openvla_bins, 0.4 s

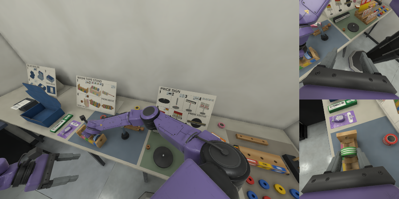R -433 228 721, -61 37 71, 41 -61 67, 47. L -303 275 417, 71 28 64, 38 62 -69, 72. Base. Head -38 42. Camera 1538, 0 -74 -67

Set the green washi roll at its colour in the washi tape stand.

127 137 137 127 128 130 103 128 128 128 128 128 128 194 128 128 128 128 128
